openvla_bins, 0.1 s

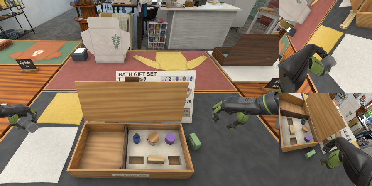R 311 108 478, -1 72 69, -70 -49 51, 30, tips 15 24 124, 24 70 126, 6 69 125, -10 40 66, -21 39 59. L -529 148 610, -4 80 60, -41 53 -74, 31, tips 15 -24 124, 23 -70 125, 6 -70 125, -10 -43 56, -22 -41 51. Base. Head 0 43. Camera 638, 0 -73 -68

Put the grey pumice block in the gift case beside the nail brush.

128 128 128 128 128 128 82 128 128 128 128 128 128 128 128 128 128 128 128 128 128 128 128 128 128 128 128 128 43 128 128 128 128 128 128 128 128 128 128 128 128 128 128 128 118 107 128 128 128
